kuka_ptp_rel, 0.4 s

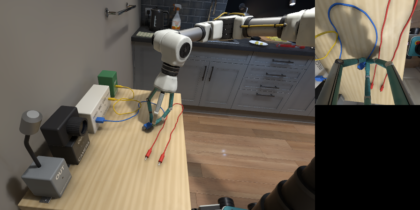R joints 75 52 -82 101 -102 73 84, 538 -143 18, 16 18 -97, -82 57 -3, 2, tips 0 -12 199, -1 0 199, -8 5 198. Torso joints 364. Camera 481 338 445, 9 -81 -58, -99 -15 6

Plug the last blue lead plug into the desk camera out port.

PTP_REL {A1 -0.24, A2 0.30, A3 -0.06, A4 0.17, A5 -0.13, A6 -0.26, A7 -0.10}
GRIP(2.4)
SET_thumb({thumb_x 0.0, thumb_y -9.9, thumb_z 2.0})
SET_index({index_x 17.1, index_y 9.4, index_z 3.5})
SET_middle({middle_x -9.4, middle_y 5.4, middle_z 2.7})
